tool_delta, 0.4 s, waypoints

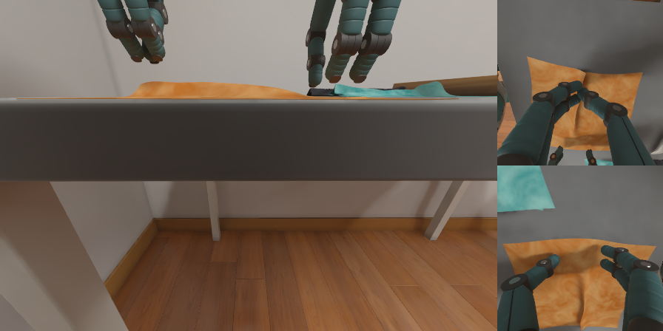R 91 -27 214, 0 100 -2, 1 -2 -100, 60, tips 0 -39 145, 12 39 147, -12 38 147. L -109 -52 216, 0 100 0, -1 0 100, 0, tips 0 4 147, 12 -5 148, -12 -6 147. Base. Head 0 23. Camera 2, 0 39 92, 100 0 0

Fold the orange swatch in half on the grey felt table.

R500500500500500500499t500500500i500500500m500500500 L500500483500500500500t500501499i500501499m500502499 B500500500
